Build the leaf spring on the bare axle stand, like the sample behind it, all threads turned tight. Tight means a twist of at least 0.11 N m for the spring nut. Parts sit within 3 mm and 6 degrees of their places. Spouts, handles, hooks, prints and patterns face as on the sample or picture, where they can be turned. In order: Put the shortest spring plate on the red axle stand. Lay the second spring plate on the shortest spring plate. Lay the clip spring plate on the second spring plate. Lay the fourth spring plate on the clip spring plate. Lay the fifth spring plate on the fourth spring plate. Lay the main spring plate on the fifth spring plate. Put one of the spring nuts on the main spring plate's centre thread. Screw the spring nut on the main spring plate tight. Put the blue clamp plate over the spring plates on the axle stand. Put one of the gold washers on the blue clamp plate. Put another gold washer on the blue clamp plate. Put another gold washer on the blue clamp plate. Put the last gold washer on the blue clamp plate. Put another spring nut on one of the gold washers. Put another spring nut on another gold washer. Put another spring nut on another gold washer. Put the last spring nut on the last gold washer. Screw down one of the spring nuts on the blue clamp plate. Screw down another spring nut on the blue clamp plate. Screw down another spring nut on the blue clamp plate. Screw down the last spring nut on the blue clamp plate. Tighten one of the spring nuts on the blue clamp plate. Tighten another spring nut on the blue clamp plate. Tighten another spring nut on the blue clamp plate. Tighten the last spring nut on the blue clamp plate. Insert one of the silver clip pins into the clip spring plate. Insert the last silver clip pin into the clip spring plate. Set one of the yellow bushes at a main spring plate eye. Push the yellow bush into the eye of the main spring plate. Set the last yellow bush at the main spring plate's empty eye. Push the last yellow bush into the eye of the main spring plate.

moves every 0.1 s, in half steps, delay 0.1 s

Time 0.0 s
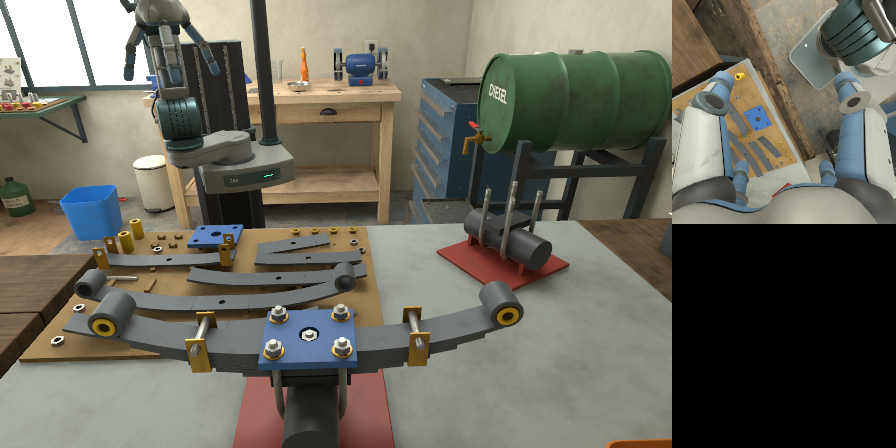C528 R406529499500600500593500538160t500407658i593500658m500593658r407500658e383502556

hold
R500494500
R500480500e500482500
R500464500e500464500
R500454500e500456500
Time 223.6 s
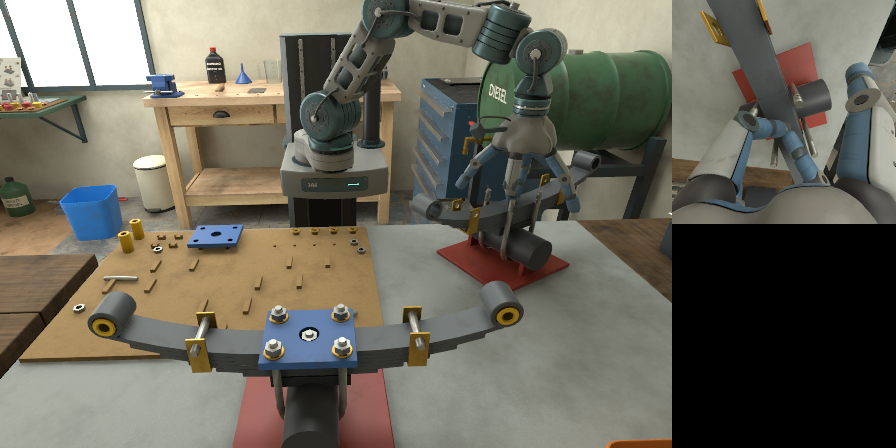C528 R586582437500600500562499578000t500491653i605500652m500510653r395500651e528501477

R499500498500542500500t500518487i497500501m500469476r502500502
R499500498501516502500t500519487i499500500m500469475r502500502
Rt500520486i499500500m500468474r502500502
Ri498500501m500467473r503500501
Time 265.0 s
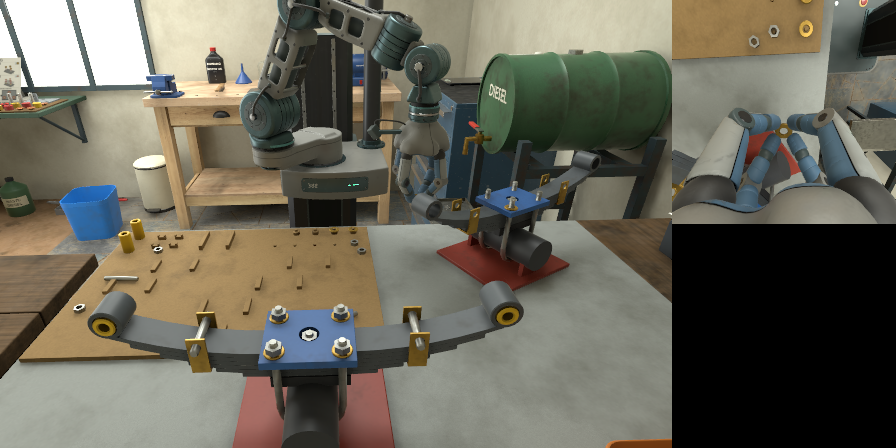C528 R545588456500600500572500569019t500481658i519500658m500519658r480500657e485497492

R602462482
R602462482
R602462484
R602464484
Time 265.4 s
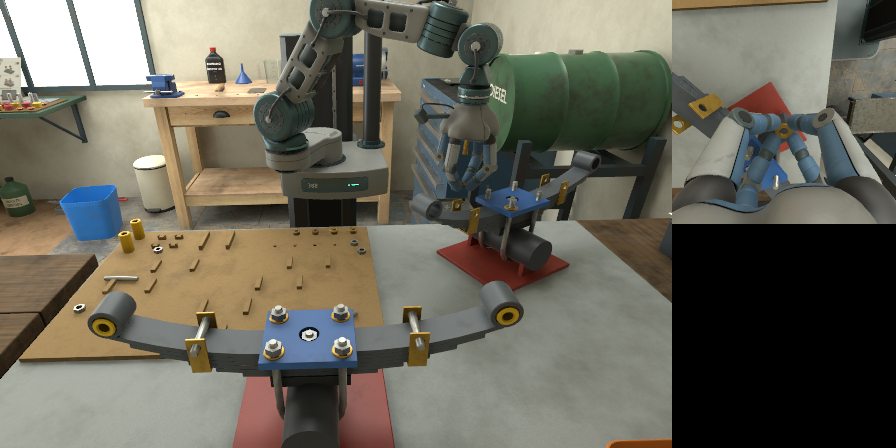C528 R567579452500600500572500569019t500481658i519500658m500519658r480500657e502501484

R599468484e586536475
R586482485
R566496488
R539508494
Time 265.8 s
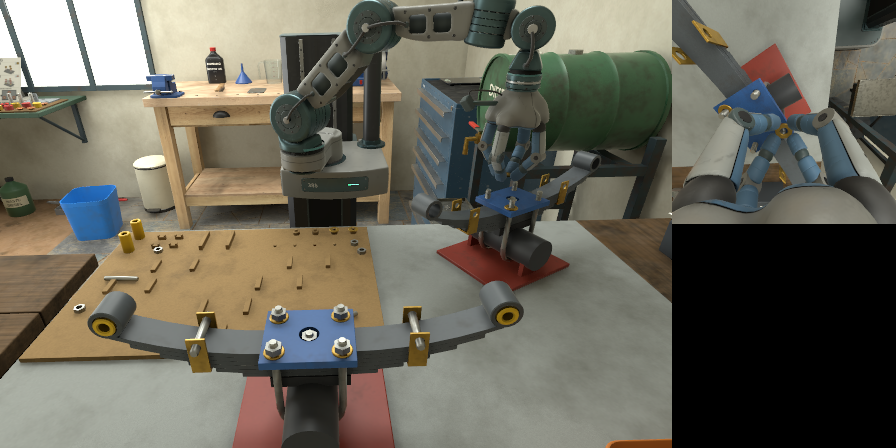C528 R587574449500600501572500569019t500481658i519500658m500519658r480500657e520508479

R517512496
R501508497
hold
hold
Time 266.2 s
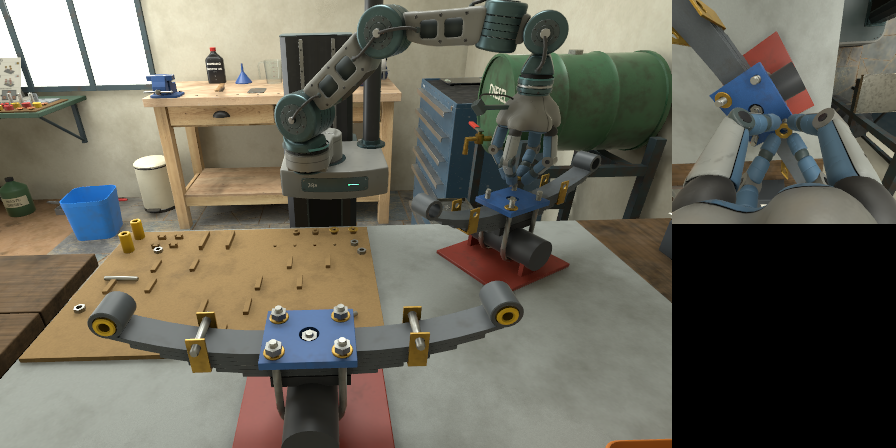C528 R590575448500600500572500569019t500481658i519500658m500519658r480500657e525510478

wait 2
R499508503
R500514504
R499518503
R500516500
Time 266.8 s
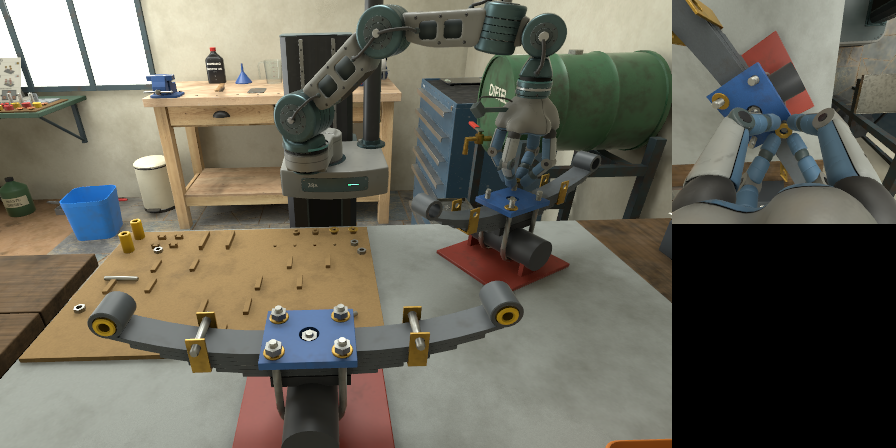C528 R590577448500600500572500569019t500481658i519500658m500519658r480500657e525510478

hold
hold
R500500500
hold
Ri497500499m500496498r503500499
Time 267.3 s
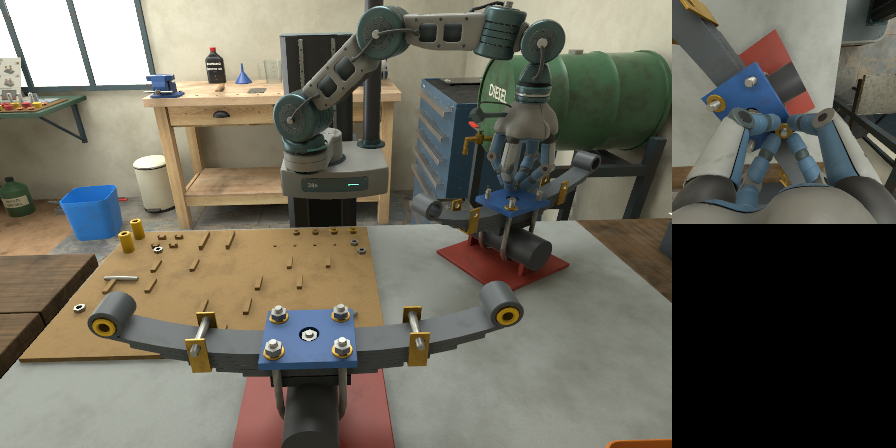C528 R590579448500600500572500569019t500481658i519500658m500519658r480500657e525511478

Rt500501500i499500500m500499500r501500500
Rt500499500i501500500m500501500r499500500
Rt500497500i503500500m500503500r497500500
Rt500495500i505500500m500505500r495500500
Rt500493500i507500500m500507500r493500500
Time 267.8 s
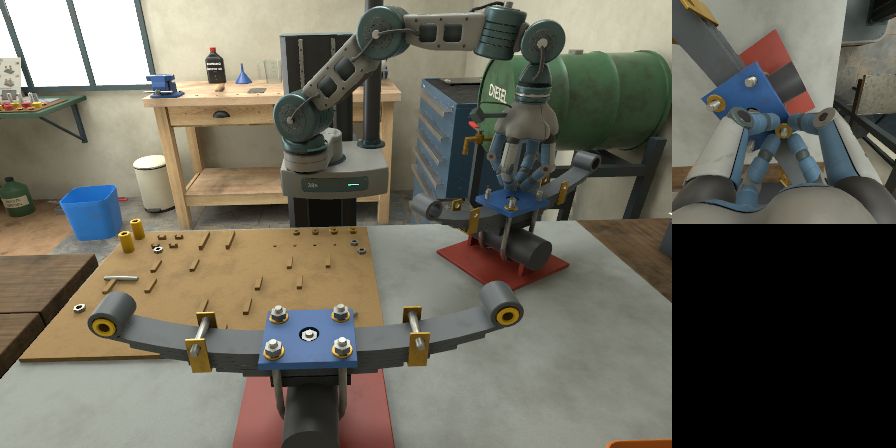C528 R590579448500600500572500569023t500479658i521500658m500521658r479500657e525511478

Rt500495500m500505500r496500500
Rt500498500i503500500
hold
R500488500
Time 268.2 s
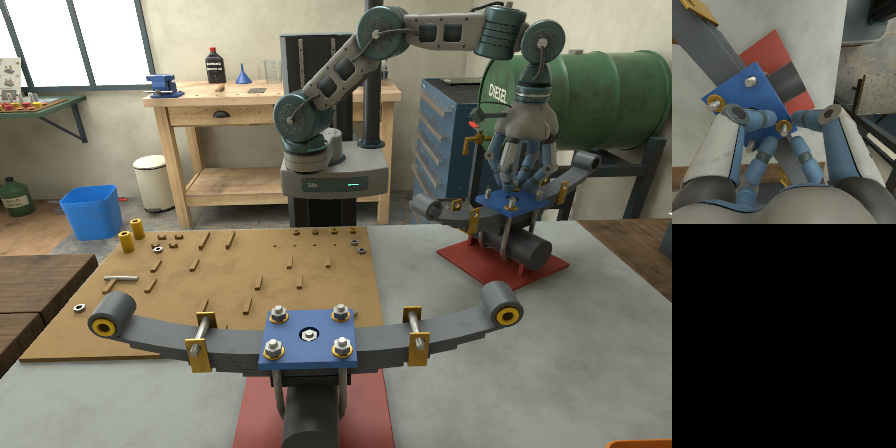C528 R590579448500600500572500569034t500473658i527500658m500527658r474500657e525511478

R498478501
R498474501i500500499
R500476500
hold
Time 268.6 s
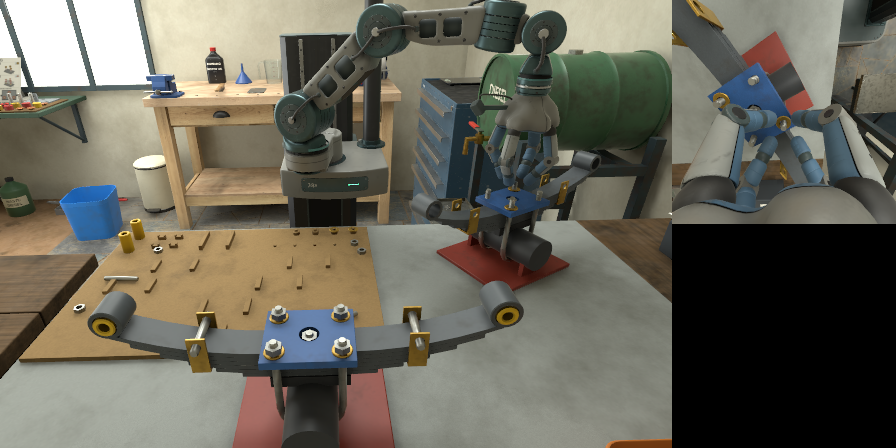C528 R590575448500600500572500569034t500474658i527500658m500527658r474500657e524510478

R500496500
hold
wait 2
R500492500
R497484499
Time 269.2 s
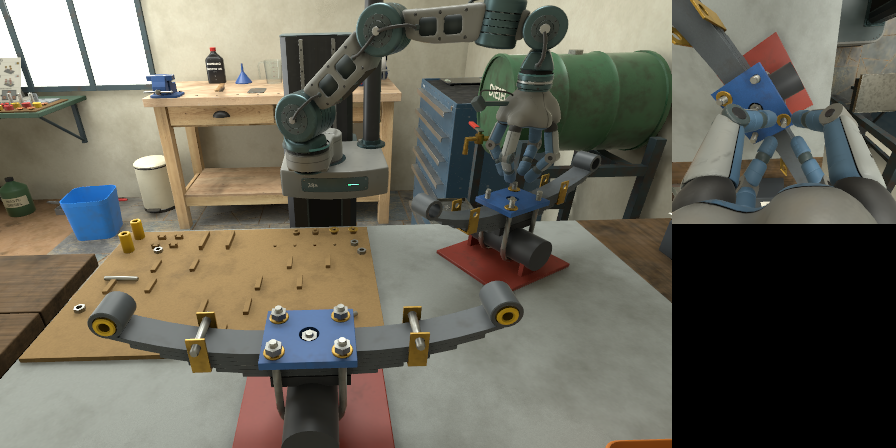C528 R590574448500600500572500569034t500474658i527500657m500527658r474500657e524509478

R482472502
R462468508
R435486513
R414512517
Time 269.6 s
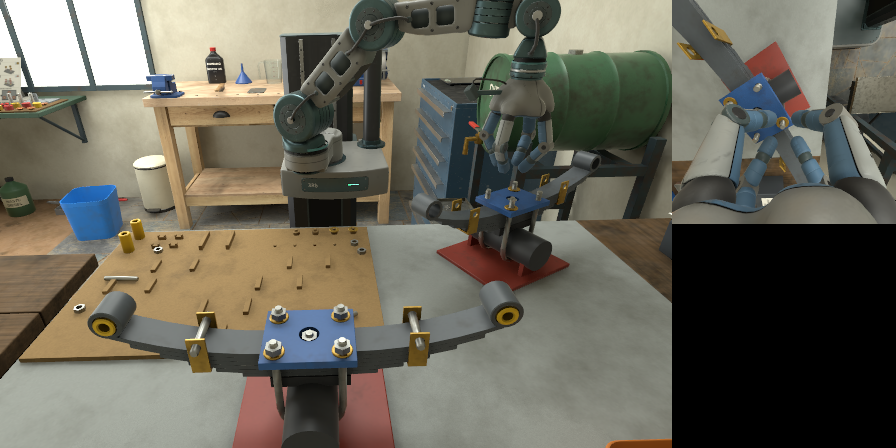C528 R585568449500600500572500569034t500474658i527500657m500527658r474500657e521507479

R402530518
R402536518
R405540518
R405540518
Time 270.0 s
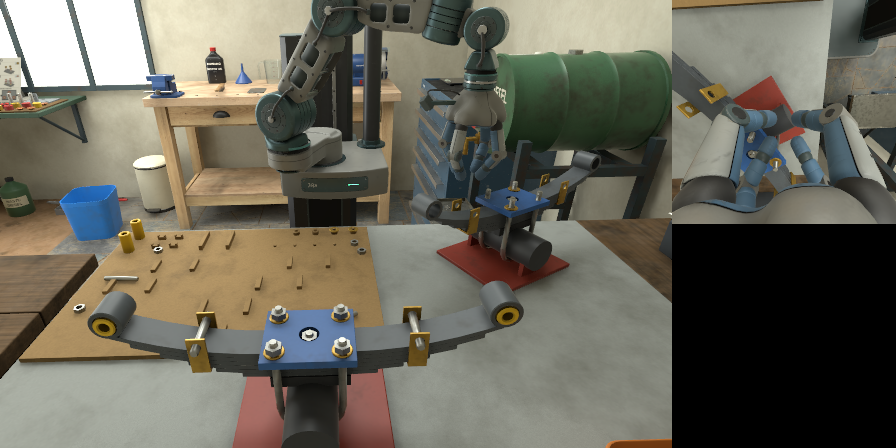C528 R564575453500600500572500569034t500474658i527500657m500527658r474500657e502500485

R405540518
R405540518e431492533
R404540517e433492533
R402540518
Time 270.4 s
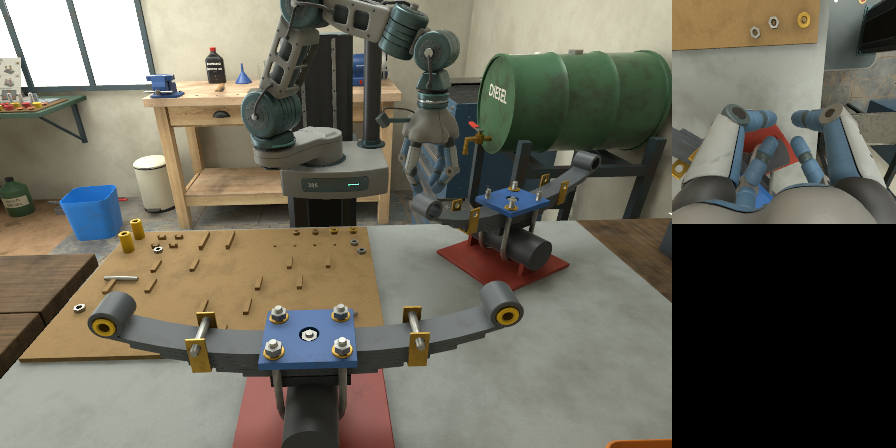C528 R544584457500600500572500569034t500474658i527500657m500527658r474500657e486497492

R407540517
R407540517
R405540518
R405540518
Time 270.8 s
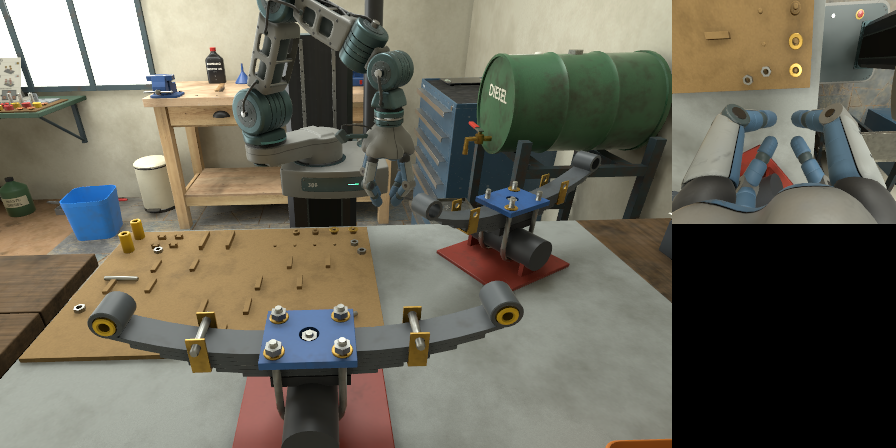C528 R523593461500600500572500569034t500474658i527500657m500527658r474500657e474494499

R407538517
R411536517
R423532514
R440526510
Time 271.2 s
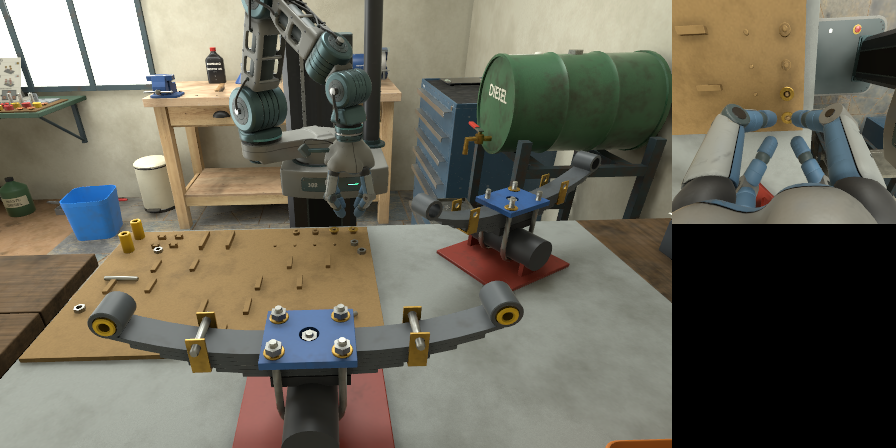C528 R504601465500600500572500569034t500474658i527500657m500527658r474500657e464492505

R462516508
R479508504
hold
hold
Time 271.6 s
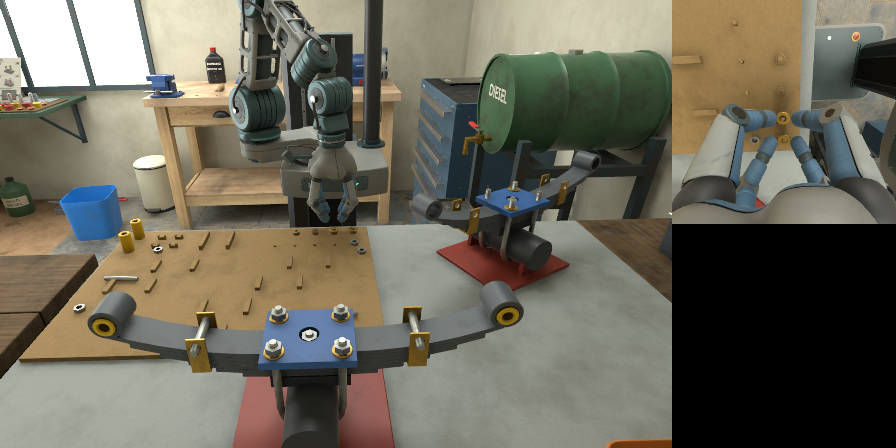C528 R496604467500600500572500569034t500474658i527500657m500527658r474500657e461491508

hold
hold
hold
R502522499
R505544497
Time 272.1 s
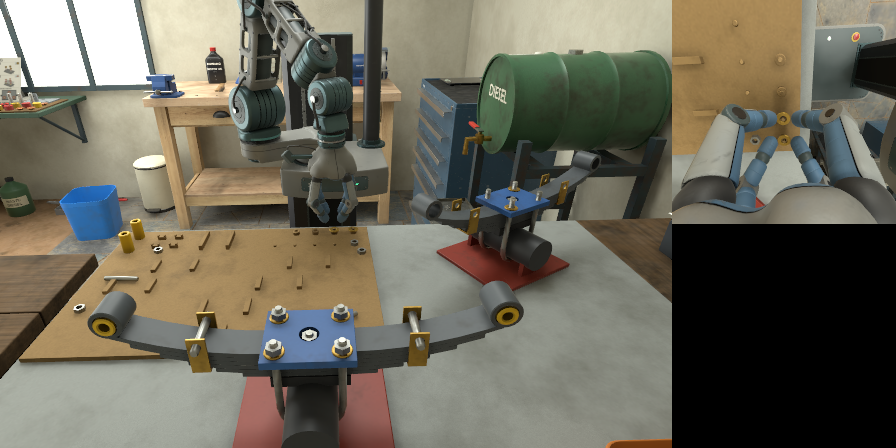C528 R497604467500600500572500569034t500474658i527500657m500527658r474500657e461491508

R503548498
R502538499e518516484
R498522501
hold
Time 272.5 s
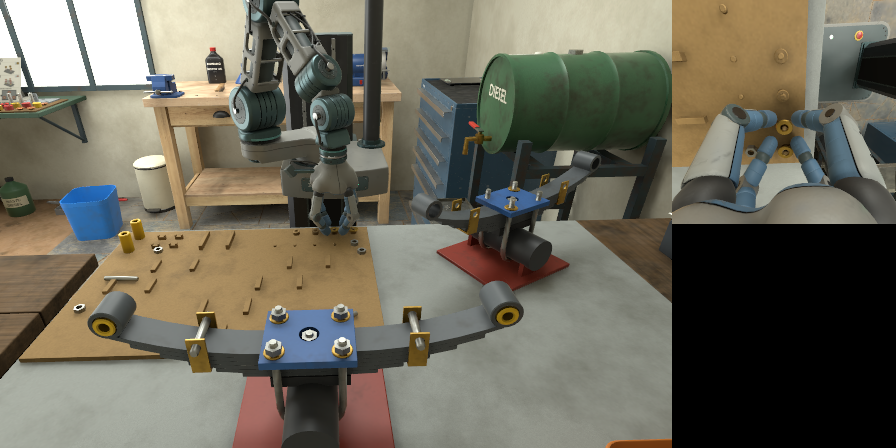C528 R497613466500600500572500569034t500474658i527500657m500527658r474500657e465494502

hold
Rt500506500i496500500m500494500r505500500
hold
Ri496500500r505500500
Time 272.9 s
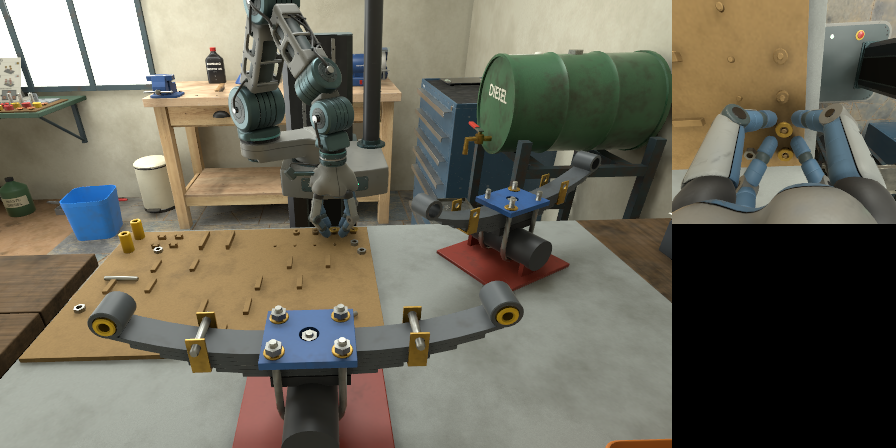C528 R497614466500600500572500569033t500474658i526500657m500526658r474500657e465495502

Rt500506500i496500500m500494500r505500500
Rt500506500i496500500m500494500r505500500
Rt500506500i496500500m500494500r505500500
R500504500t500500499i495500500m500499499r505500500
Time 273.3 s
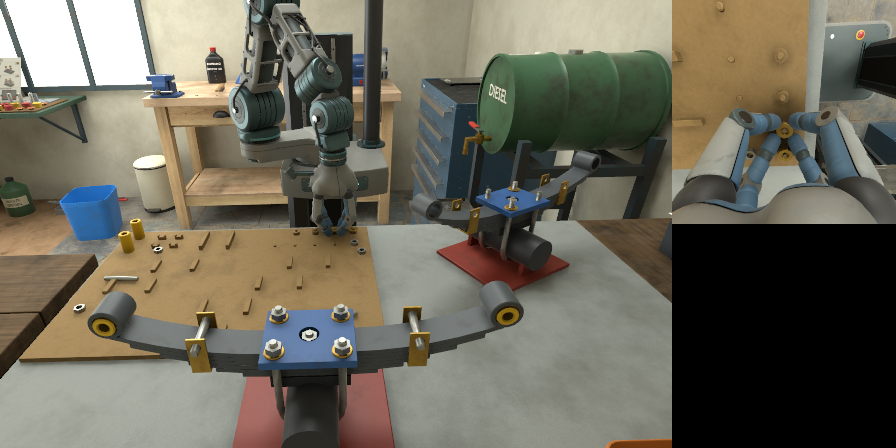C528 R497614466500600500572500569020t500481658i521500657m500521658r481500658e465495502

Rt500504498i497500499m500494497r504500498
Rt500505497i496500497m500492496r505500497
Ri496500497m500493497r504500497
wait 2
R500496500
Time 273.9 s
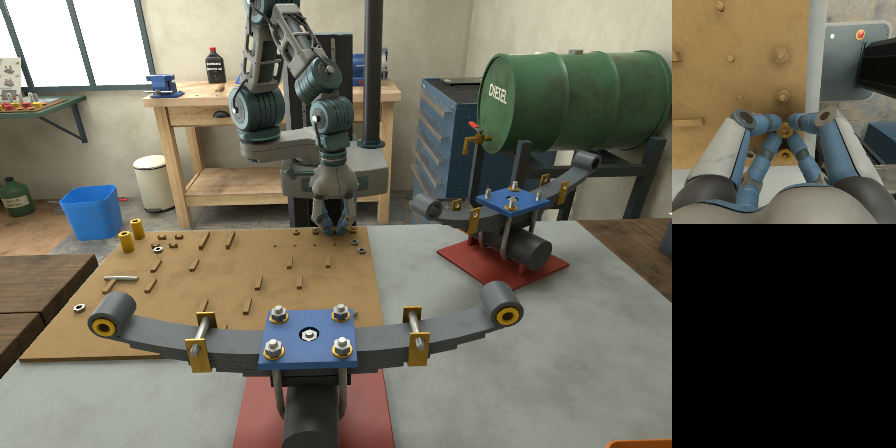C528 R497614466500600500572500569019t500482658i520500657m500520658r482500657e465495502

R500490500
R500484500
R500482500
R500488500
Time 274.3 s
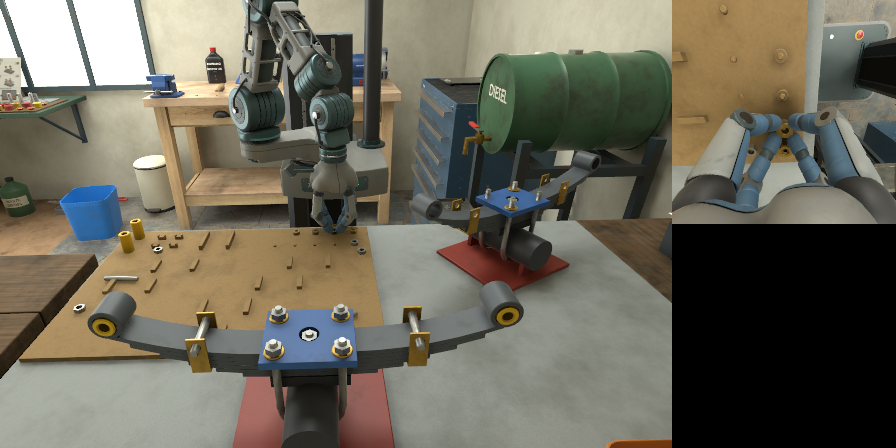C528 R497611466500600500572500569019t500482658i520500657m500520658r482500657e464494503

hold
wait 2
R502492499
R505480497
R525466491
